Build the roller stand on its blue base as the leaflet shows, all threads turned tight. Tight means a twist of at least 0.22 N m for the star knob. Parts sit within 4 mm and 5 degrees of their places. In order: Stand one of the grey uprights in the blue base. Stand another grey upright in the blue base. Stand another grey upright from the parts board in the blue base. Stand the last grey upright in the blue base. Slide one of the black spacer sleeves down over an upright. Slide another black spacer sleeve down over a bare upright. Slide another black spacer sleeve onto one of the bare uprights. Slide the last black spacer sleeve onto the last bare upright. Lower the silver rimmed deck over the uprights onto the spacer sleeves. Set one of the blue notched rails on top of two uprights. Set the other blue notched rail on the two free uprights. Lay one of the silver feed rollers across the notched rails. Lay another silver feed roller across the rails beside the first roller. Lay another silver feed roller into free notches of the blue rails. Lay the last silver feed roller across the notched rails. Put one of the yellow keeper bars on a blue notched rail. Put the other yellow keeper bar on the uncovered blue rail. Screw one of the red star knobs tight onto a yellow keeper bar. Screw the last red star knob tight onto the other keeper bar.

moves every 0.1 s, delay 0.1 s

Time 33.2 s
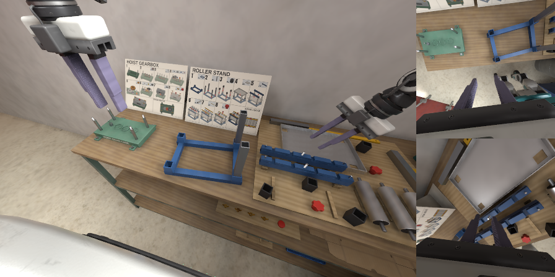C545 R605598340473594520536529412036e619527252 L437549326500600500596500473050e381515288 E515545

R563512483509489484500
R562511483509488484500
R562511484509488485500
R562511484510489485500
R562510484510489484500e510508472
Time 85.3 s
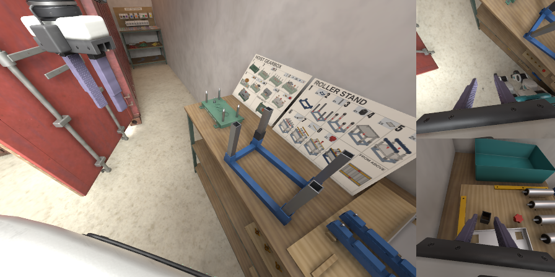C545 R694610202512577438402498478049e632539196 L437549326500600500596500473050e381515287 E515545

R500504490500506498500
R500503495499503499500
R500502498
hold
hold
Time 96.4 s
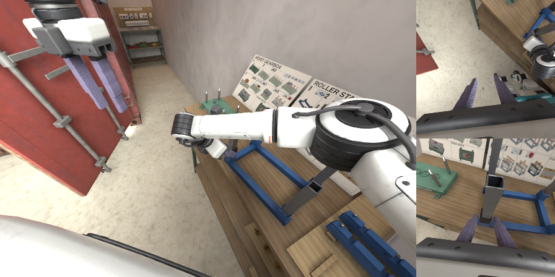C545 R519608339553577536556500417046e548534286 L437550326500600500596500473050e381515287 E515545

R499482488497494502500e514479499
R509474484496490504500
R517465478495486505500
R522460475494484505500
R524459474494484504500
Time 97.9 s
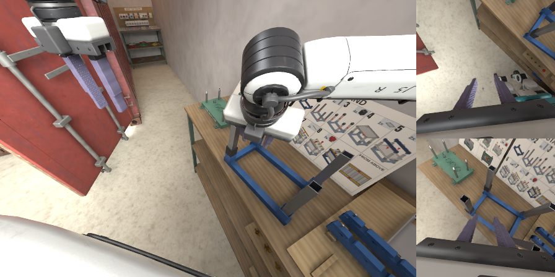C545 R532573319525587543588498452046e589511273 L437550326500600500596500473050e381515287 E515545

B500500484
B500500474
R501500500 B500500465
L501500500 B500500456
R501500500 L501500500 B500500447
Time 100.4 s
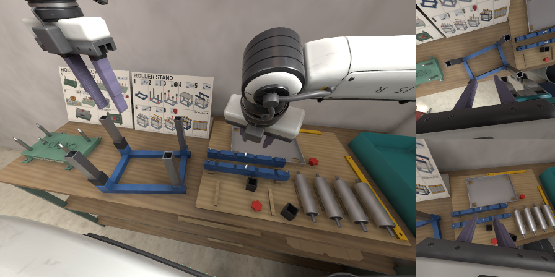C545 R532573319525587543588498452046e589511273 L437550326500600500596500473050e381515287 E515545

hold
hold
hold
R501507499500499500503
R503517497499498500500
R506531494499496501500
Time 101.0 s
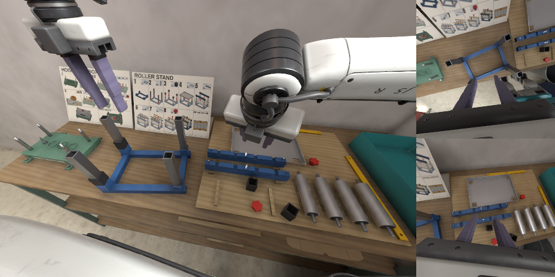C545 R533575319525587543588498453047e590512273 L437550326500600500596500473050e381515287 E515545

R509543492499494502500
R510552489498492502500
R511554488497491502500
R510549489498492502500
R508541491498494501500e513519494
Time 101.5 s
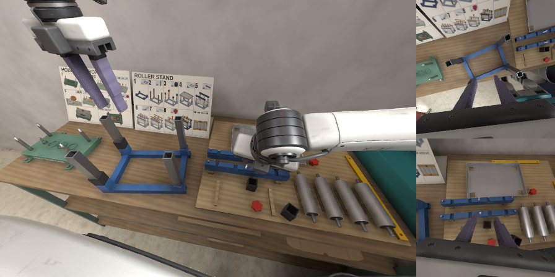C545 R537598314517589542593499464049e598524272 L437550326501600500596500473050e381515287 E515545

R504529494499495501500
R502518497
R501509499
R501504500499500500500
hold
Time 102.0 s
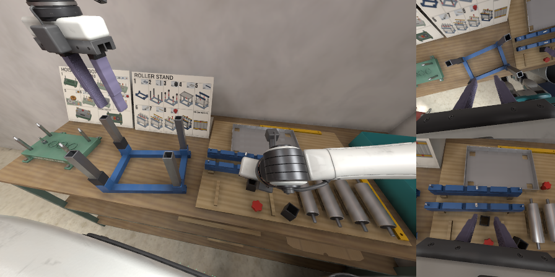C545 R540612312513590542596500471049e602531270 L437549326500600500596500473050e381515287 E515545

R500500500500500500500
hold
hold
R500506501
R499514502
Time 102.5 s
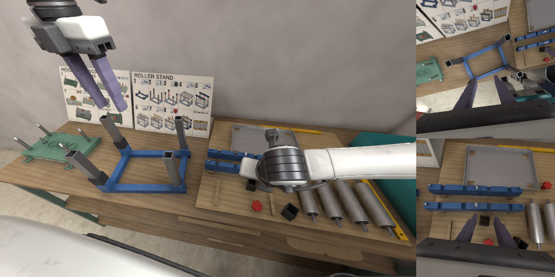C545 R540612312513590542596500471049e602532270 L437550326500600500596500473050e381515287 E515545

R499521502
R500524500500499500500
R500520500
R500513500
R500507500
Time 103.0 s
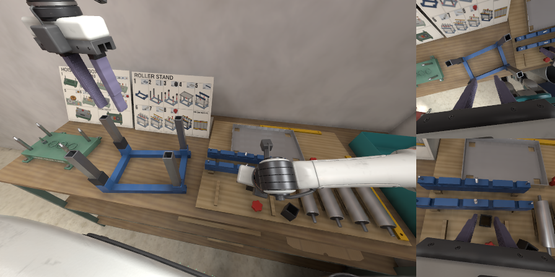C545 R540622312513590542596500472049e601538271 L437549326500600500596500473050e381515287 E515545

R500504500500500500460
R500502500500500500460
R500500500500500500460
R500500500500500500460
hold
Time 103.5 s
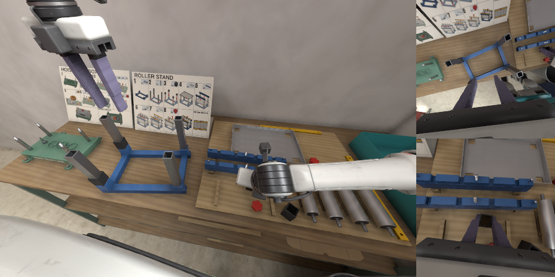C545 R540625312513590542596500471032e601540271 L437550326500600500596500473050e381515287 E515545

hold
R500498500
R500492500e498492501
R500485500
R499478500
R499472500500498500500
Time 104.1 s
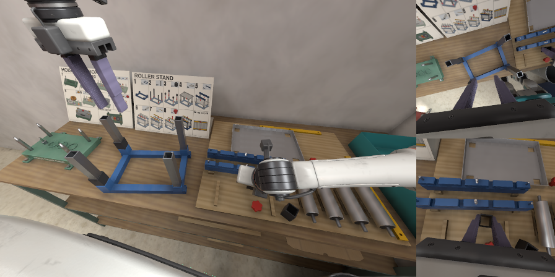C545 R540620312512590542596500472032e601537271 L437550326500600500596500473050e381515287 E515545

R493473500500492501500
R485476500500485502500
R478477501500478503500
R472476501500474504500e507485492
R469474501500473504500e506484493
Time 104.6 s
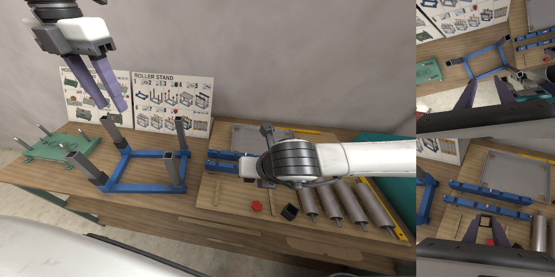C545 R532606312498590543600503498032e604530268 L437550326500600500596500473050e381515287 E515545

R468474500501472504500e504488494
R468474500502472503500
R468473500502472503500
R467472499502472502500
R466472499502472501500
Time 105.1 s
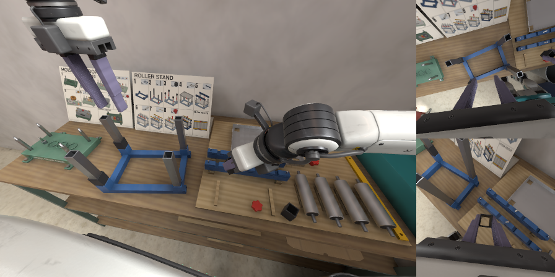C545 R515591312471588537587508548032e606523266 L437550326500600500596500473050e381515287 E515545

R464472498502472500500
R463472498502472500500
R462473498503472499500
R460474497503472498500
R456476496503472498500
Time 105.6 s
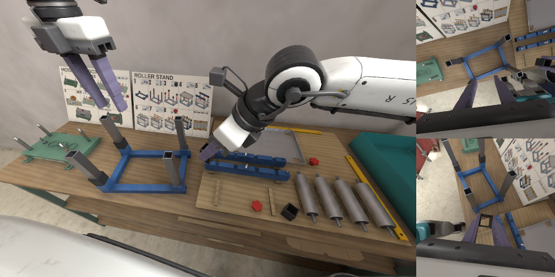C545 R494576311456588521551505586032e596520272 L437550326500600500596500473050e381515287 E515545

R455478495502472497500
R457484495502475497500
R462490495502479498500
R474497497501486499500
R487502498501492499500
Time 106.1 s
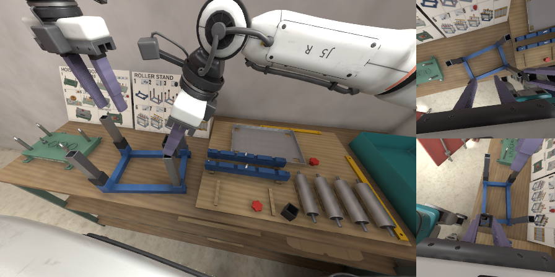C545 R472567308455589503507500600032e574518281 L437550326500600500596500473050e381515287 E515545

R495503499501495500500
R498502500
hold
hold
hold
hold
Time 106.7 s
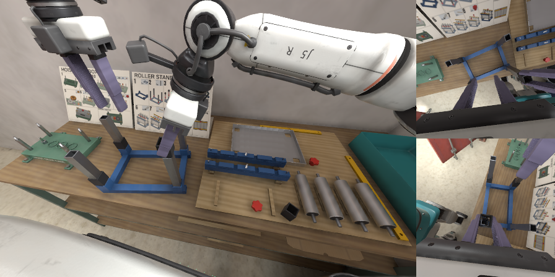C545 R470568308456590501501500600032e569519283 L437550326500600500596500473050e381515287 E515545

hold
R500502501500500499500
R499505501
R499507500
R499509500
R500512500
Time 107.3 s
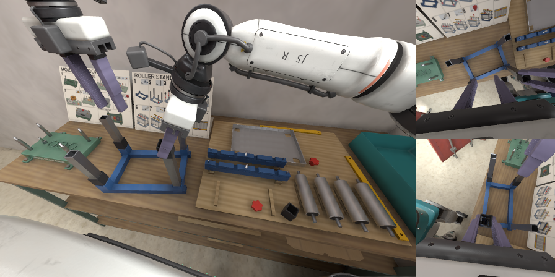C545 R469570308456590501501500600032e569520283 L437550326500600500596500473050e381515287 E515545

R500516500
R500524500
R500532500e502512502
R500536500
R500537500
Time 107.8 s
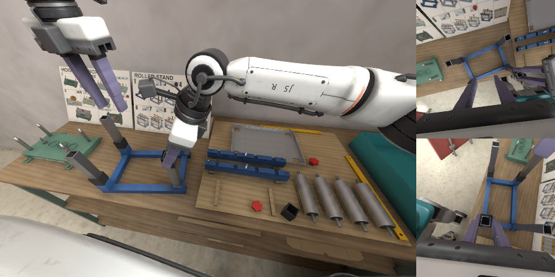C545 R469584308457590501501500600032e569525284 L437550326500600500596500473050e381515287 E515545

R501537500
R501537500
R500536500
R500535500
R500527500
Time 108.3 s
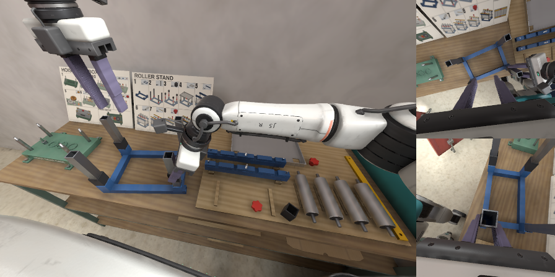C545 R469604308456590501501500600032e570535284 L437550326500600500596500473050e381515287 E515545

R500518500
R500510500
R500506500
hold
hold
hold
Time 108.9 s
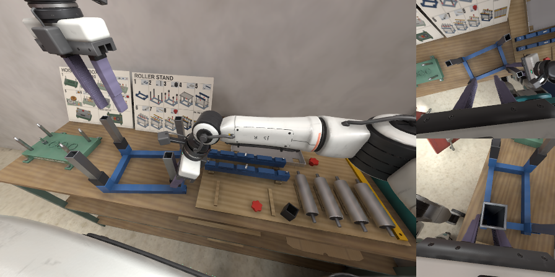C545 R469611308456590501501500600032e569540285 L437550326500600500596500473050e381515287 E515545

R500500500
hold
hold
hold
R500500500500500500514
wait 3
R503499500
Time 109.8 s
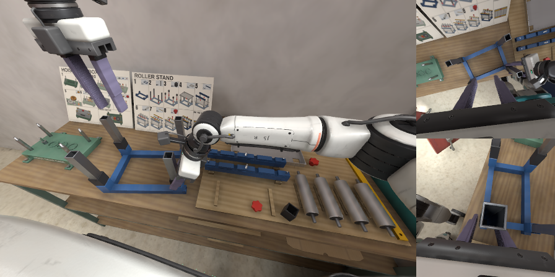C545 R469611308456590501501500600046e569540284 L437550326500600500596500473050e381515287 E515545

R509496500
R516490500
R523485499
R528484498499498500503
R531488496499494501500
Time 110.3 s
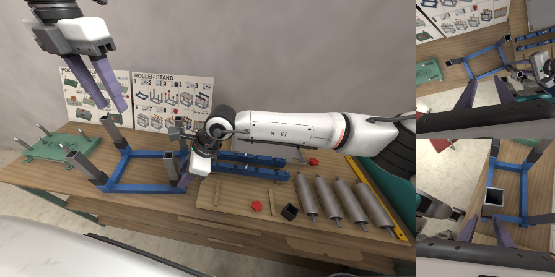C545 R477606308456590501501500600046e576538283 L437550326500600500596500473050e381515287 E515545

R537495492499491502500
R547501488498487504500
R555505485497485504500
R558507484497484504500
R558506484498484504500
